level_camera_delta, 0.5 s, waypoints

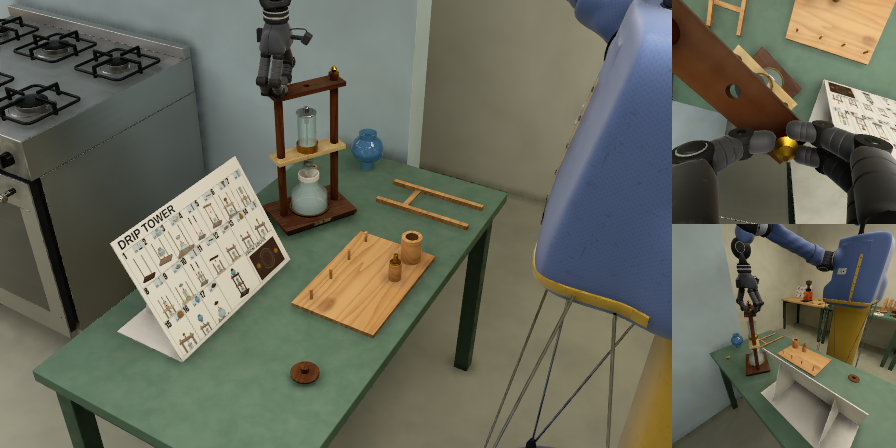R -139 745 1651, 0 100 0, -31 0 -95, 13, tips 0 -20 159, 15 11 157, -15 20 160. Base. Camera 1136, 0 57 82, 100 0 0

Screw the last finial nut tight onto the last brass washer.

R498499499501521500488t500511494i500501500m500485492 B500500500
